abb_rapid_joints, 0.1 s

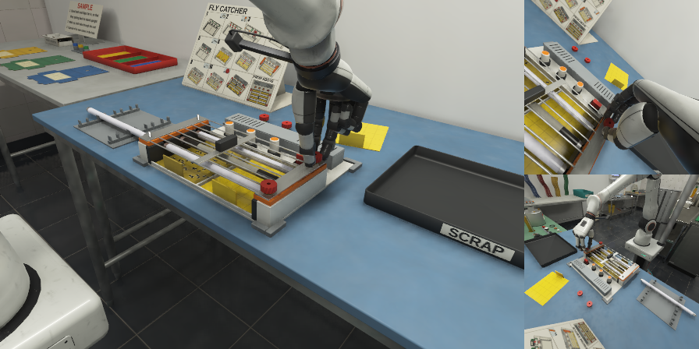R joints 28 7 115 30 38 -76, 587 -169 83, -1 -1 -100, 99 16 -1, 18, tips 21 47 176, 34 86 178, 9 86 177, -15 61 79, -31 59 72. Torso joints 416. Base. Camera 69 -472 380, 67 55 -50, 64 -77 1
MoveAbsJ [27.6,7.4,115.2,30.4,38.5,-76.2], vmax, fine, tool0;
g_MoveTo 17.6;
Set_thumb [21.0,47.3,176.0];
Set_index [33.8,86.3,178.1];
Set_middle [8.6,86.0,177.4];
Set_ring [-14.8,61.4,79.4];
Set_little [-31.4,59.1,72.0];
Set_torso [416.3];
Set_base [0.0,0.0,0.0];

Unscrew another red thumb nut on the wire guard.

MoveAbsJ [30.2,11.7,109.7,30.3,51.6,-95.9], vmax, fine, tool0;
g_MoveTo 2.6;
Set_thumb [20.5,59.8,172.3];
Set_index [32.5,79.9,176.1];
Set_middle [8.6,80.5,175.4];
Set_ring [-15.1,61.8,79.1];
Set_little [-30.5,59.0,72.3];
